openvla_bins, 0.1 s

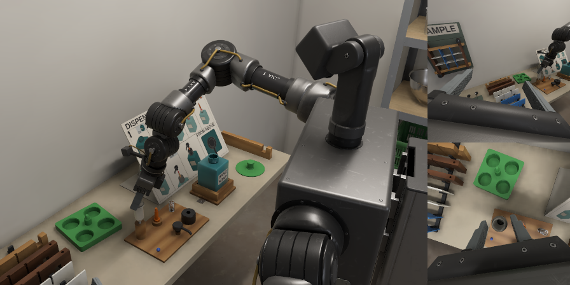R -223 166 1317, -40 76 51, 12 -51 85, 50. L -248 243 734, -56 -37 74, 78 5 62, 110. Camera 1758, 1 -86 -52

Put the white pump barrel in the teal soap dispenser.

128 128 128 128 128 128 51 128 128 128 128 128 128 255
